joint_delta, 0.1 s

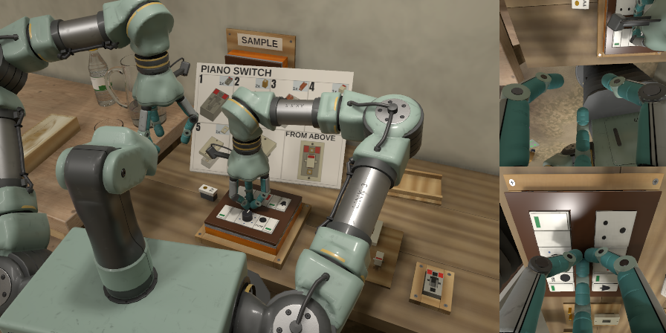R joints 115 22 -100 109 -99 100 -86, 424 -58 74, 0 0 -100, 74 -67 0, 3, tips 0 -9 147, 10 6 147, -6 3 147. L joints 137 26 -97 99 -88 121 -43, 379 99 260, 0 1 -100, 26 -97 -1, 56, tips 0 36 147, 31 -18 147, -31 -18 147. Torso joints 188. Base. Camera -273 -247 707, 78 21 -59, 23 -97 -4

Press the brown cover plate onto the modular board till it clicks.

R488502496507491489511497t500505500i495497500m502498500 L500500499499500500499499t500499500i500500500m500500500 B500500500
